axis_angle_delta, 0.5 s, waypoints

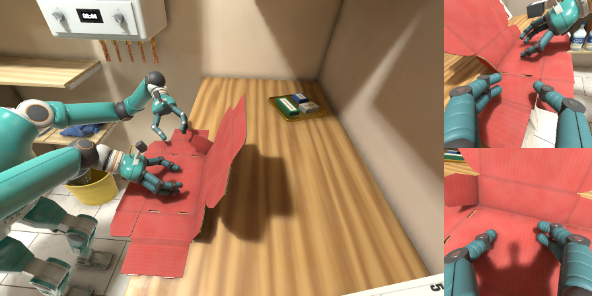R 677 65 27, 84 22 -49, 33 -93 14, 69, tips 0 -46 146, 12 40 146, -12 40 147. L 616 240 49, 48 -77 -43, -88 -39 -28, 52, tips 0 34 146, 12 -35 147, -12 -35 147. Base. Camera 861 -306 492, -10 74 -66, 99 14 1

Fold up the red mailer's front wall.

right position: 2.0 -0.4 0.5; rotation: -0.25 0.96 -0.11 30.4; gripper: 6.5; thumb: 0.0 0.4 0.0; index: 0.0 0.0 0.0; middle: 0.0 0.0 0.0
left position: -5.4 -2.7 0.5; rotation: 0.37 -0.89 -0.26 28.1; gripper: 3.8; thumb: 0.0 -1.0 -0.1; index: 0.0 0.9 -0.1; middle: 0.0 0.9 -0.1
base: 0.0 0.0 0.0
